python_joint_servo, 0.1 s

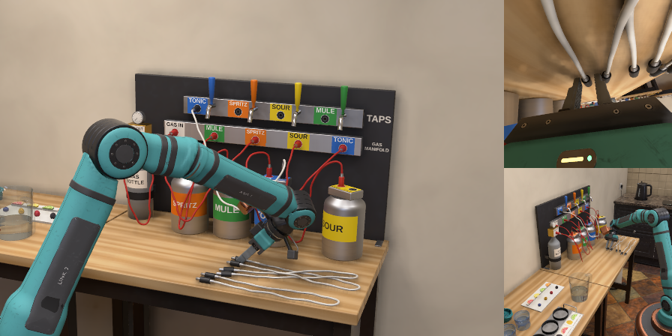R joints 57 22 96 33 92 -135, 532 -501 796, 23 65 -73, -94 34 1, 24. Camera -1216 -551 1493, 97 2 -24, 2 -100 3
arm.servo_j([0.994, 0.377, 1.676, 0.577, 1.604, -2.354])
arm.gripper.move(0.024)

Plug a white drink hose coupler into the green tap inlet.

arm.servo_j([0.992, 0.377, 1.677, 0.578, 1.603, -2.353])
arm.gripper.move(0.000)
